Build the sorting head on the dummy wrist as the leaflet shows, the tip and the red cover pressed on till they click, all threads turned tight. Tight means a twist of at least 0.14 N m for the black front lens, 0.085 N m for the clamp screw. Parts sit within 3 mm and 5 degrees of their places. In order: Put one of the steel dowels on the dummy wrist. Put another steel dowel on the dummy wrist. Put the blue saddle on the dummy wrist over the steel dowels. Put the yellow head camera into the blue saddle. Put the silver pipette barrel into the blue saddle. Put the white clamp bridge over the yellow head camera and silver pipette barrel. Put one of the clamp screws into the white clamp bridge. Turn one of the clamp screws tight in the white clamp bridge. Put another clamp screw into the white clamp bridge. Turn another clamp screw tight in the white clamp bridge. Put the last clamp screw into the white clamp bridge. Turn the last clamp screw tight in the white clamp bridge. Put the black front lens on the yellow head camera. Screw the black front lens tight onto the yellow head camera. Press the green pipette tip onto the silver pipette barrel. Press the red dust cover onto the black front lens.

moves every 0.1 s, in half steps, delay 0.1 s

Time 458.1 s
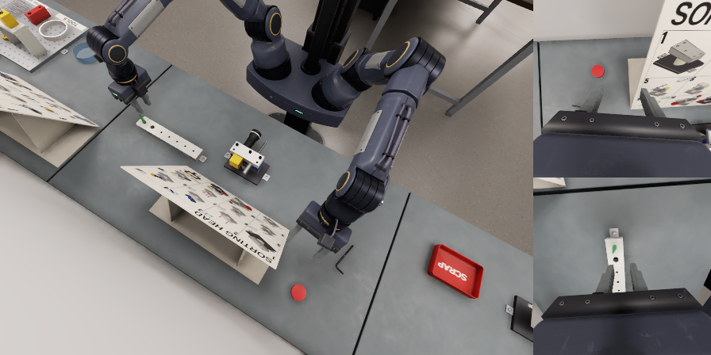C567 R410673382501600500548500588028e460592438 L539662264467586462422499563066e592597355

R487510499 L521598428490502504500
R500508500 L519594438493502504500
R501506501 L518588448
L514570463497500503500
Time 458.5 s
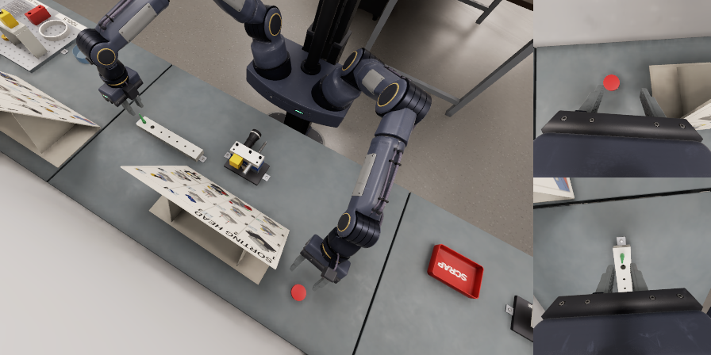C567 R407675382500600500549500587028e459593437 L544682249464583457423500564066e592614344

L508548477
L504522490
hold
hold
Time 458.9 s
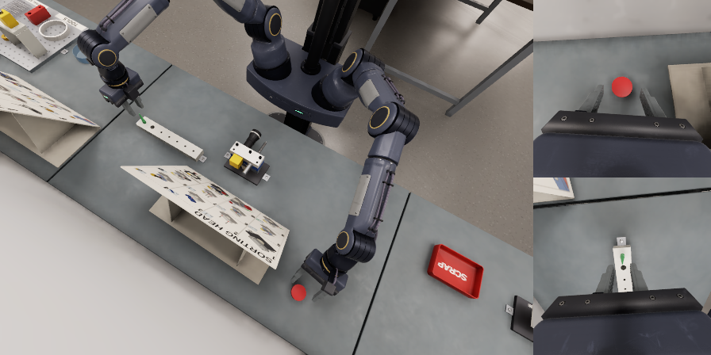C567 R407676382500600500549500587028e459593437 L546691244463582456423500564066e592621341

hold
hold
L500498503
L499498504
hold
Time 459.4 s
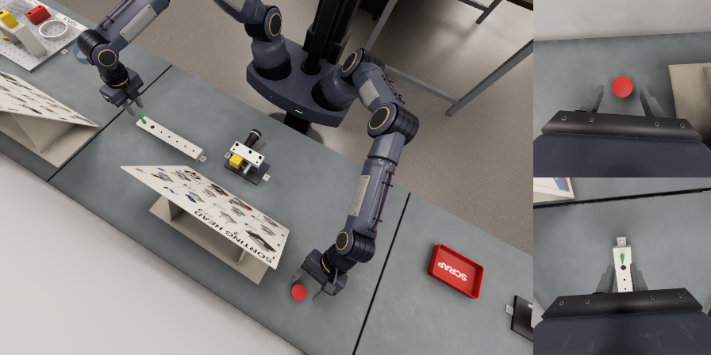C567 R407676382500600500549500587028e459593437 L546691244463582456423500564066e592621341

hold
hold
R500510503
R500524503501502501500
R501538504
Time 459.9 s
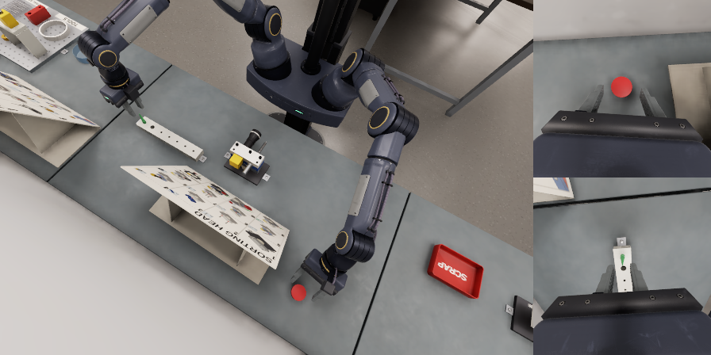C567 R407678382500600500550500587028e458594436 L546691244463582456423500564066e592620341

R503544503
R501548501
R501548501
R501540501
